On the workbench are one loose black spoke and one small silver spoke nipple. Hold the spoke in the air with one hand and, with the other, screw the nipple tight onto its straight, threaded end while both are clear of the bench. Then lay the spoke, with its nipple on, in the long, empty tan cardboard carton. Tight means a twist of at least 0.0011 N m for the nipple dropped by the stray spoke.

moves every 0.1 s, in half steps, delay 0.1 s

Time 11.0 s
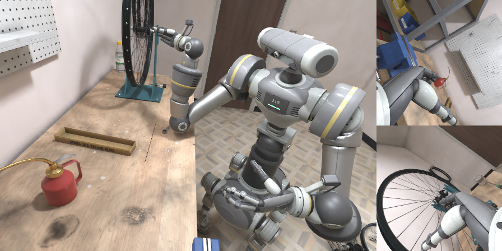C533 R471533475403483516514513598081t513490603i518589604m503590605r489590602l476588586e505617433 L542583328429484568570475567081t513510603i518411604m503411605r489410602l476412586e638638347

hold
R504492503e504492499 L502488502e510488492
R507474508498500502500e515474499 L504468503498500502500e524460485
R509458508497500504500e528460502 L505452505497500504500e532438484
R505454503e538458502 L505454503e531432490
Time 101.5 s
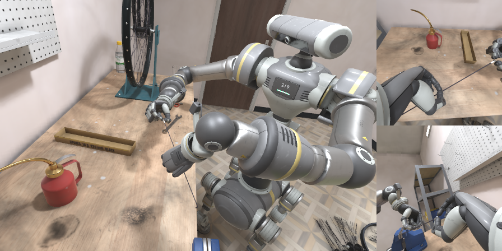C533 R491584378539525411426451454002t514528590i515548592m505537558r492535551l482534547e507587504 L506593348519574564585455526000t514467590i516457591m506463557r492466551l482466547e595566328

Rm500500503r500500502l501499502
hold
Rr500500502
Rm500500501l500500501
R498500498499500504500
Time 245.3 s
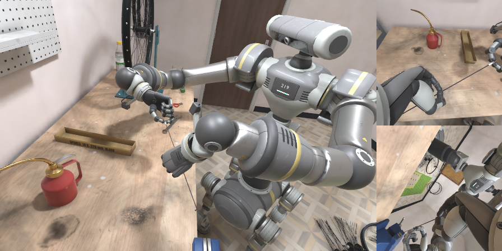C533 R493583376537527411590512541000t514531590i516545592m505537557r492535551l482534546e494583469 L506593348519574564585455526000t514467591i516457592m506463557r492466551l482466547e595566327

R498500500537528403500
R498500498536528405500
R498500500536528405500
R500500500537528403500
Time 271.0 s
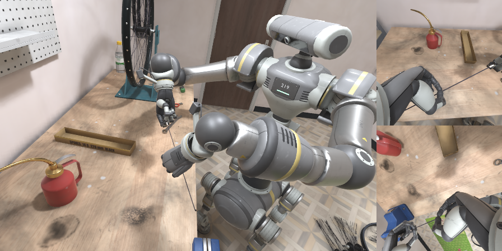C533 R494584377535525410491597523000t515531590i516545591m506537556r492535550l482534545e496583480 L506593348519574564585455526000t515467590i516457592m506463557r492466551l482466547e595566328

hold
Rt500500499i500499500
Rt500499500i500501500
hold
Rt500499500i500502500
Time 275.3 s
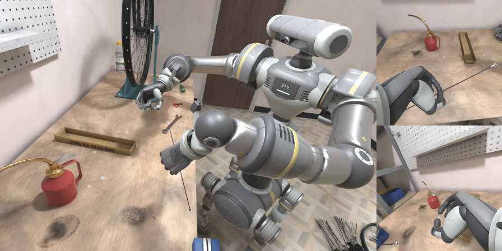C533 R477584392510560421401501488005t514526590i515552592m506537562r492534556l482533550e504574508 L504594349518579559589461525000t515467591i516457592m506463557r492466551l482466547e595566328

R463508509529520506500e480508461 L486510518482514517500
R465506509529520506500e480504459 L484508519480518518500
R465506509531520507500 L483508521477518520500
R465508509531518507500 L483510521477518522500
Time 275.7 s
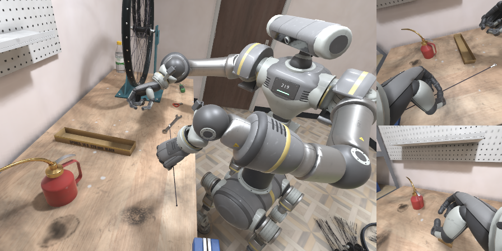C533 R468586394496577436400497503005t514526590i515552592m506537562r492534556l482533550e500577499 L501596353514588545595476518000t515467591i516457592m506463557r492466551l482466547e594567328

R465508509531518507500 L483512521477518522500
R464508507531520507500 L483512521477518520500
R466508507529520506500 L483510521477520520500
R472508506525516505500 L483510521477520522500
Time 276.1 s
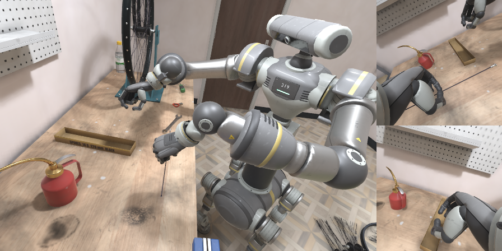C533 R460588397484589458402489515005t514526590i515552592m506537562r492534556l482533550e496578488 L497599357505596526600493507000t515467591i516457592m506463557r492466551l482466547e594568329

R476506505520514504500 L485510521477518522500
R483504505516510503500 L485510521477518520500e498502500
R487502503512506502500e493490486 L484512519479518520500e498502502
R493502503506504501500e495488495 L481520521478518518500
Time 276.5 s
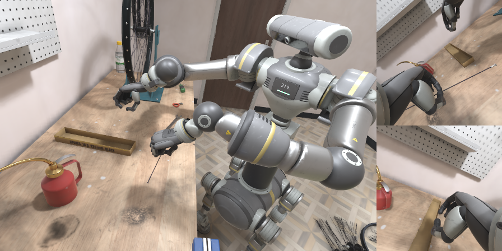C533 R455590398478594473404484522005t514526590i515552592m506537562r492534556l482533550e494578481 L492601361492599509599509492000t515467591i516457592m506463557r492466551l482466547e593570330

L481532523479518514500
R500502500 L481552521488514499500
L480568516497506485500
L483570511502502482500
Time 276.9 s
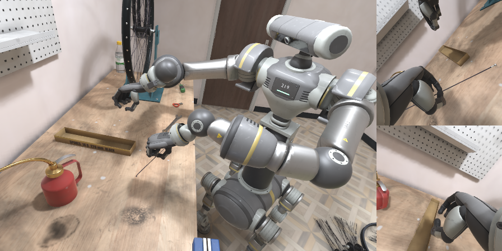C533 R454590399477594475404483523005t514526590i515552592m506537562r492534556l482533550e494577480 L488611365488599498597511479000t515467591i516457592m506463557r492466551l482466547e590573333

L490564508501500484500
L495554505502500488500
L495544503501500494500
L498538502501500496500
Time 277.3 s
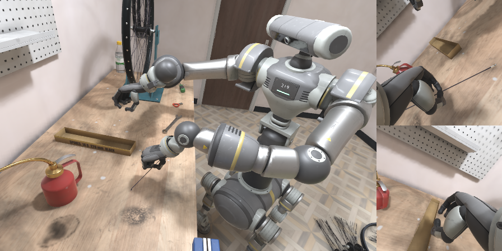C533 R454590399477594475404483523005t514526590i515552592m506537562r492534556l482533550e494577480 L486624366499600500598501479000t515467591i516457592m506463557r492466551l482466547e584577339

L500532500
L500528500
L500528500e501506504
L500526500
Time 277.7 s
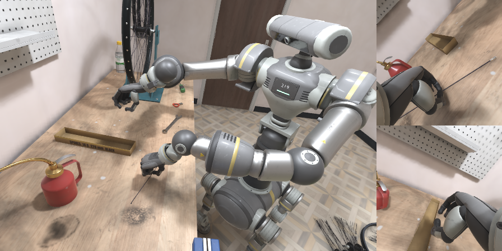C533 R454590399477594475404483523005t514526590i515552592m506537562r492534556l482533550e494577480 L486631366500600500598500479000t515467591i516457592m506463557r492466551l482466547e584581341

L500520500
L500512500
hold
L500500500
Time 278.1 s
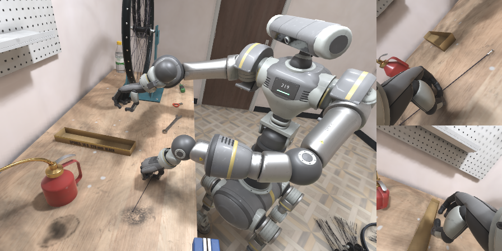C533 R454590398477594475404483523005t514526590i515552592m506537562r492534556l482533550e494577480 L486635366500600500598500479000t515467590i516457592m506463557r492466551l482466547e584582342

hold
Lt499498499
Lt500499500i500501500
Lt500501500i500499500
hold
Lt500502500i500499500
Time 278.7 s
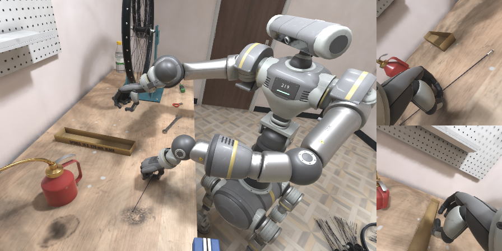C533 R454590399477594475404483523005t514526590i515552592m506537562r492534556l482533550e494577480 L486635366500600500598500479000t514467591i516457592m506463557r492466551l482466547e584582342

Lt500502500i500498500
Lt500505500i499493500m500500502r500500502l500500501
Lt500505500i499493500m500501503r500501502l500501502
Lt500503500r500501503
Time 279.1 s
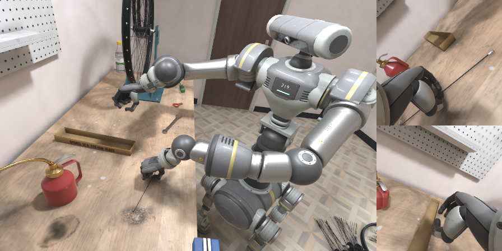C533 R454590399477594475404483523005t514526590i515552592m506537562r492534556l482533550e494577480 L486635366500600500598500479000t514471591i516452592m506464558r492466552l482466547e584582342

Lm500500502r500500502l501501502
Lm500500502r500500502
Ll500500501
Lm500499501r500500501l500500501
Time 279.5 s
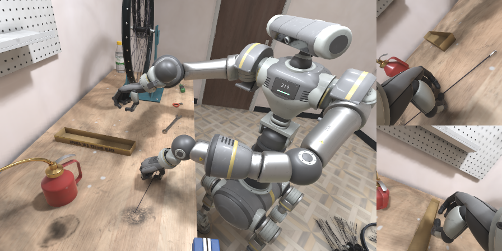C533 R454590399477594475404483523005t514526590i515552592m506537562r492534556l482533550e494577480 L486635366500600500598500479004t514473591i515449592m506464561r492466555l482467549e584582342

hold
L500498500
L500486500
L500472500
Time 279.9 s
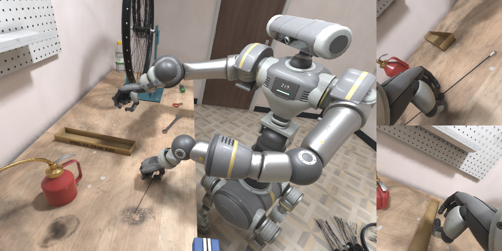C533 R454590399477594475404483523005t514526590i515552592m506537562r492534556l482533550e494577480 L486634366500600500598500479004t514473591i515449592m506463562r492466555l482467550e584582342

L500452500
R502500498 L505434497
R511510488500500498500e498498491 L521424488499500504500
R523522476e495494485 L540424476498500508500
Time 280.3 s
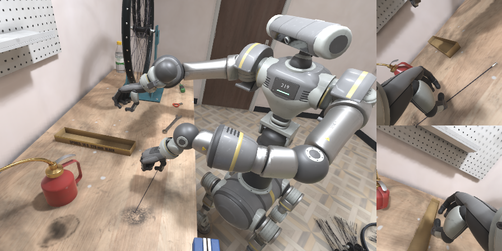C533 R455590398477594475404483523005t514526590i515552592m506537562r492534556l482533550e494577480 L487622366500600500598500479004t514473591i515449592m506463562r492466555l482467550e584578340

R536534463500502498500e493488474 L561434462498500512500
R547544453e491486463 L575446452499500514500
R554550446500502498500e490486451 L580454449499500516500
R557554443501504496500e490486443 L580456451497500514500
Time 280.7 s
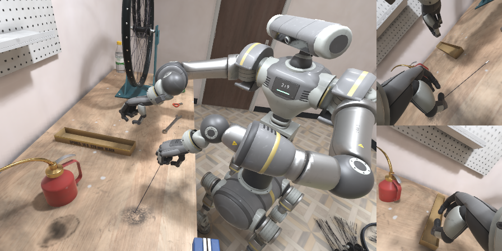C533 R464598390478594475404484524005t514526590i515552592m506537562r492534556l482533550e493575475 L501608357490599498597510479004t514473591i515449592m506463562r492466555l482467550e598573327

R555554444503504495500e493484435 L580456451497500514500
R552554446506502493500e496480432 L580452451499500516500
R547552451510502490500e500480433 L582454452499502516500
R542550458513500486500e502484433 L580456451497502514500
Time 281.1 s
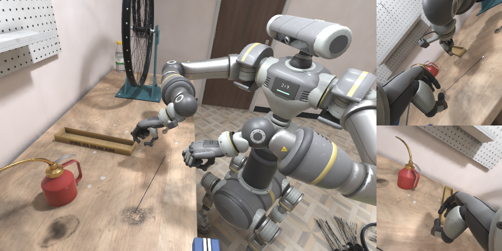C533 R476611378482596479404487526005t514526590i515552592m506537562r492534556l482533550e491571461 L519598347477597496595521479004t514473591i515449592m506463562r492466555l482467550e620571317

R532544466515500485500e504486442 L573460456498500512500
R522540472515500485500e506498450 L563464462499500512500
R519534477515500485500 L547472471500500508500
R519532479515500485500 L533482480499500506500
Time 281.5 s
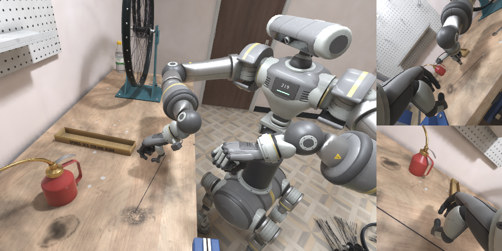C533 R483620371492599491403495525005t514526590i515552592m506537562r492534556l482533550e493569447 L534589338468595494593530478004t514473591i515449592m506463562r492466555l482467550e642568313

R512526482513500488500 L515490489
R509518488508500491500
R505510495505500495500 L500500500
hold
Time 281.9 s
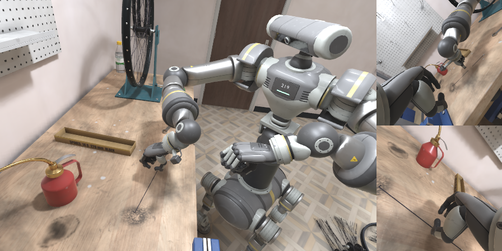C533 R486625368500600500403500525005t514526590i515552592m506537562r492534556l482533550e495571440 L537587336466594493592532478004t514473591i515449592m506463562r492466555l482467550e648567313

R500500500
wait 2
R500502500
R502506500500498500500
R504510501
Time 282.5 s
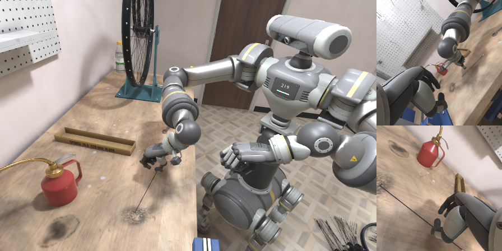C533 R486626368500600500403500525005t514526590i515552592m506537562r492534556l482533550e495571440 L537587336466594493592532478004t514473591i515449592m506463562r492466555l482467550e648567313

R504512503500498500500
R504510501498498500500
R504510501498498500500
R504510501500498500500
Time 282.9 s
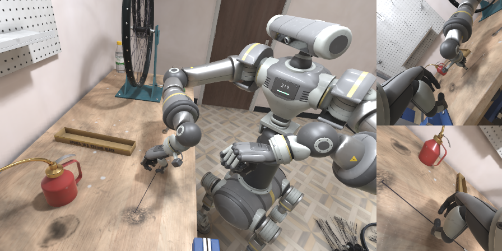C533 R487628368500600500403500524005t514526590i515552592m506537562r492534556l482533550e495572440 L537587336466594493592532478004t514473591i515449592m506463562r492466555l482467550e648567313

R502510502500498500500
R502508500500498502500
R502510500
R502510500
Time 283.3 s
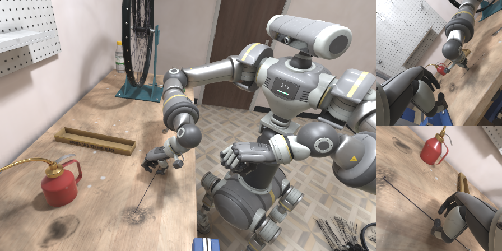C533 R488630368500600499403500522005t514526590i515552592m506537562r492534556l482533550e495573440 L537587336466594493592532478004t514473591i515449592m506463562r492466555l482467550e648567313

R500510500
R500510500
R500510500
R500510500
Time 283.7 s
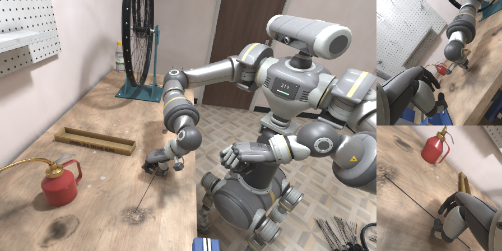C533 R488632368500600500403500522005t514526590i515552592m506537562r492534556l482533550e496574440 L537587336466594493592532478004t514473591i515449592m506463562r492466555l482467550e648567313

R500510500
R500508500
R500506500
R500506500
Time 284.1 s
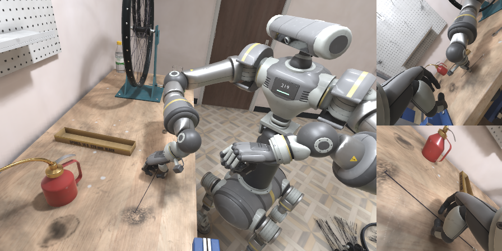C533 R488635368500600500403500522005t514526590i515552592m506537562r492534556l482533550e496575440 L537587336466594493592532478004t514473591i515449592m506463562r492466555l482467550e648567313

R498504500
R498504500
R500506500
R502508500
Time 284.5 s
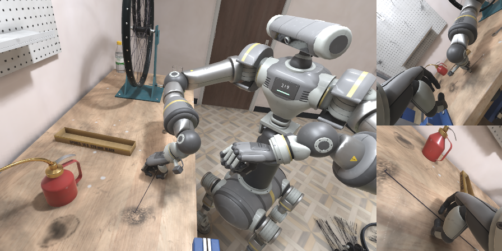C533 R488635368500600499403500522005t514526590i515551591m506537562r492534556l482533550e496576440 L537587336466594493592532478004t514473591i515449592m506463562r492466555l482467550e648567313

R500500500t500501501
Ri499501501
Ri499501501
hold
hold
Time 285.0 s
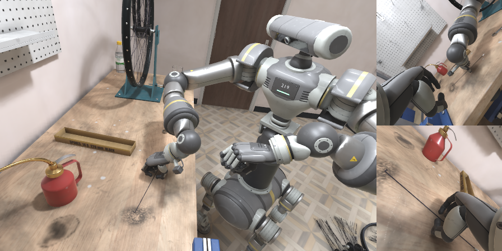C533 R488635368500600499402500522004t514527591i515552591m506537562r492534556l482533550e496576440 L537587336466594493592532478004t514473591i515449592m506463562r492466555l482467550e648567313

hold
R500502500
hold
Rt501499500
hold
hold
Ri499501502
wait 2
Rt499503500i500497500
Rt500505500i501495500
Rt500505500i501495500
Rt500504500i501495500
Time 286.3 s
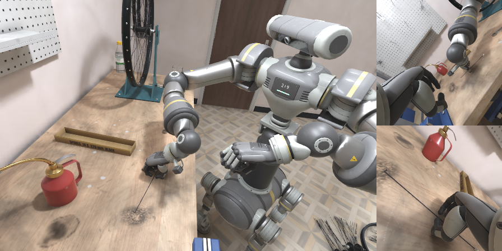C533 R488635368499600499403500522002t515529591i515549592m506537562r492534556l482533550e496576440 L537587336466594493592532478004t514473591i515449592m506463562r492466555l482467550e648567313

Ri500495500
R500504500t499503500i500496500
R500506500t500503500
Rt500500499
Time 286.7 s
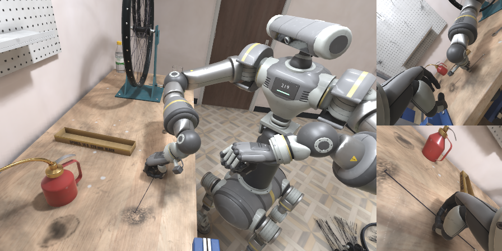C533 R488635368499600499403500522000t515533591i516544591m506537562r492534556l482533550e496576440 L537587336466594493592532478004t514473591i515449592m506463562r492466555l482467550e648567313

R500508500t500501499i500498499m500500499r500500498l500500499
Rm500500497l500500498
Rt500502499r500500497
Rm500500497l500500498
R502506500
Rr500501498l500501499
hold
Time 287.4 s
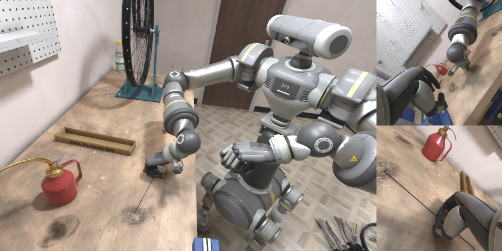C533 R488635368499600499403500522000t515533590i516543591m506537558r492534553l482533547e496576440 L537587336466594493592532478004t514473591i515449592m506463562r492466555l482467550e648567313

hold
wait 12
R500494500
R502486500
R499472504t501502499
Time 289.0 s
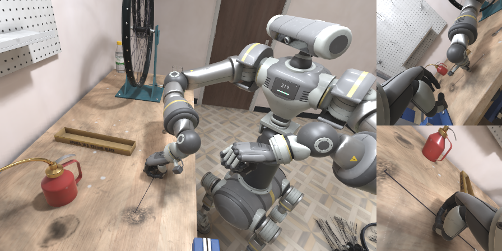C533 R488635369500600500403500522000t515533590i516543591m506537558r492535551l482534547e496575440 L537587336466594493592532478004t514473591i515449592m506463562r492466555l482467550e648567313

R500460508495500503500
R499448516493500505500
R497438524492502507500e486462530
R488438530488512508500e485454532
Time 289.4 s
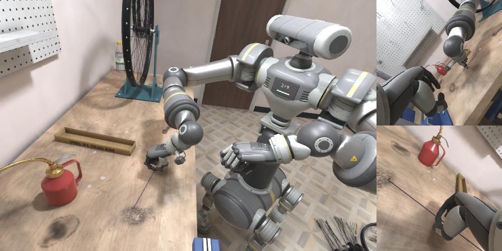C533 R487625371497600496403498523000t515533590i516543591m506537558r492535551l482534547e493569445 L537587336466594493592532478004t514473591i515449592m506463562r492466555l482467550e648567313

R480446535486524509500e489464534
R474462535486530507500e492468529
R471476533485532505500e493474525
R469482530485534505500e495482523
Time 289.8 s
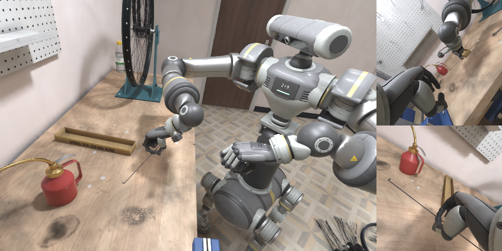C533 R483615377490599487407496537000t515533590i516543591m506537558r492535551l482534547e491563451 L537587336466594493592532478004t514473591i515449592m506463562r492466555l482467550e648567313

R469482532487534505500e495478522
R471482533487534505500e497480522
R471482531485534505500e497490524
R469482530485532505500e497482522
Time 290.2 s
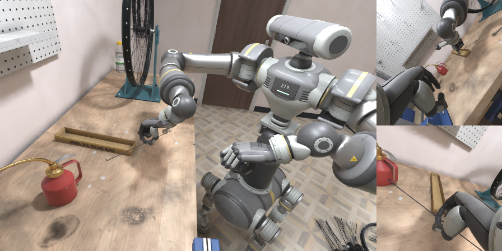C533 R476610384482596480420498560000t515533590i516543591m506537558r492535551l482534547e490558456 L537587336466594493592532478004t514473591i515449592m506463562r492466555l482467550e648567313

R469484530487532505500e498480520
R468484528487534505500
R464490527487534501500
R456498524490530498500
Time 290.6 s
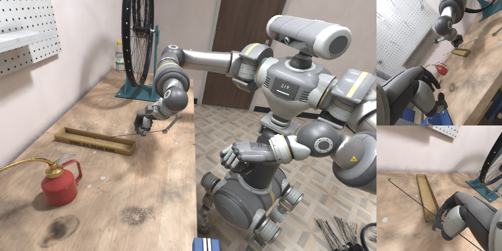C533 R469606390472593474438503579000t515533590i516543591m506537558r492535551l482534547e490555460 L537587336466594493592532478004t514473591i515449592m506463562r492466555l482467550e648567313

R449504518495528497500
R446508515497528495500
R446512513495528493500
R444514513495526493500
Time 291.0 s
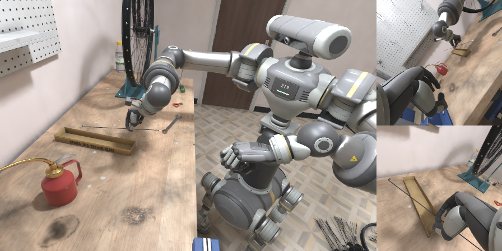C533 R458607395469592476458509590000t515533590i516543591m506537558r492535551l482534547e490557461 L537587336466594493592532478004t514473591i515449592m506463562r492466555l482467550e648567313

R445514511498526491500
R445512511498526491500
R445512511495526493500
R444512513495526493500
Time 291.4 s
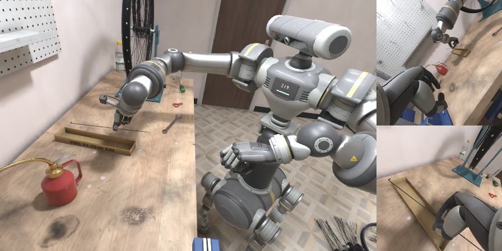C533 R445610397471594480479514597000t515533590i516543591m506537558r492535551l482534547e490558456 L537587336466594493592532478004t514473591i515449592m506463562r492466555l482467550e648567313

R445512511497524493500
R451510510497522493500
R459510510497520495500t500502500i501498499
R470508508498514498500
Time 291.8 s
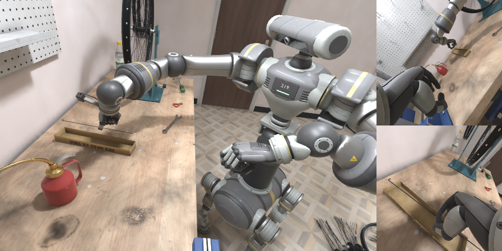C533 R433612399473595483498517599000t515533590i516543591m506537558r492535551l482534547e492560447 L537587336466594493592532478004t514473591i515449592m506463562r492466555l482467550e648567313

R481504504500510498500
R489502502
hold
hold
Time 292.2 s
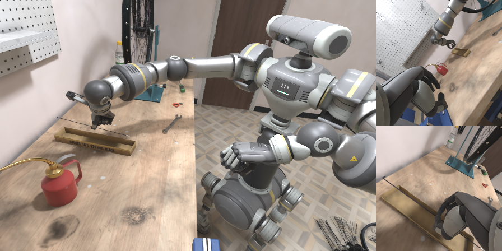C533 R428614400474595485507518598000t515533590i517543592m506537558r492535551l482534547e494561439 L537587336466594493592532478004t514473591i515449592m506463562r492466555l482467550e648567313

hold
hold
R500508502500502500500
R497518504500504500500
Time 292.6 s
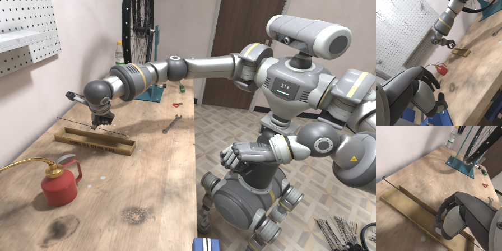C533 R428614400473595485507517598000t515533590i517543592m506537558r492535551l482534547e494561439 L537587336466594493592532478004t514473591i515449592m506463562r492466555l482467550e648567313

R497528504500504500500
R497532504500504500500
R500532502
R500530500500502500500
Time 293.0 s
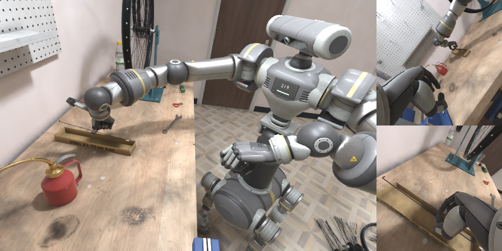C533 R428620401473595486510517598000t515533590i517543592m506537558r492535551l482534547e495564437 L537587336466594493592532478004t514473591i515449592m506463562r492466555l482467550e648567313

R500530500
R500530500
R498524500
R500518500
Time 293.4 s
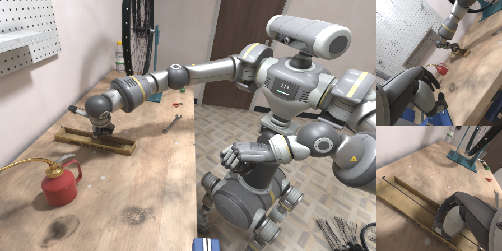C533 R428627401473595486510517598000t515533590i517543592m506537558r492535551l482534547e496567435 L537587336466594493592532478004t514473591i515449592m506463562r492466555l482467550e648567313

hold
hold
hold
Rt500501500
Rt500501500i500499500
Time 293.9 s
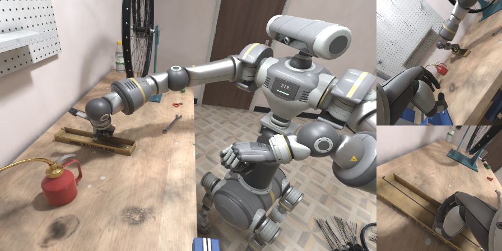C533 R428628401473595486510517598000t515533590i517543592m506537558r492535551l482534547e496568434 L537587336466594493592532478004t514473591i515449592m506463562r492466555l482467550e648567313

Rt500499500i500501500
hold
Rt500497500i500504500m500500501r500500501l500500501
Rt500494500i499507500m500500503r500500502
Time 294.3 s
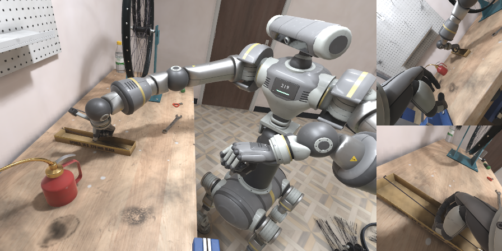C533 R428628401473595486510517598000t515532591i517544592m506537558r492535551l482534547e496568434 L537587336466594493592532478004t514473591i515449592m506463562r492466555l482467550e648567313

Rt500496500r500499503l500500501
Rm499500503l500500501
Rt499500500i499501500r500500502l500500501
Rl500500501
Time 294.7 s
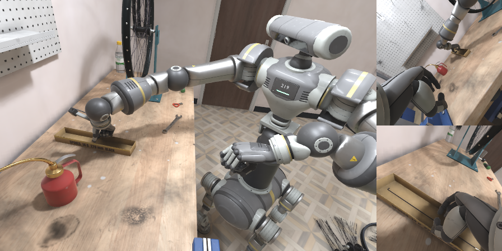C533 R428628401473595486510517598003t515528591i516551592m505537561r492534554l482534548e496568434 L537587336466594493592532478004t514473591i515449592m506463562r492466555l482467550e648567313

Rm500500501r500500501l500500501
Rl501499502
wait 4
R500490500
R500472500
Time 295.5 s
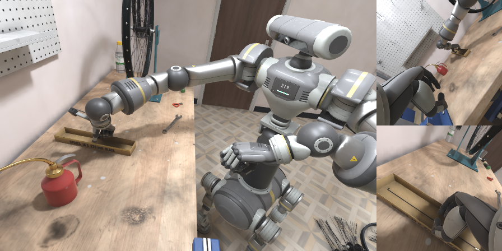C533 R428628401473595486510517598003t514528591i515551592m505537562r492534555l483533550e496568434 L537587336466594493592532478004t514473591i515449592m506463562r492466555l482467550e648567313

R504452501
R513440505500500502500
R528438512497500504500
R545444520497500505500
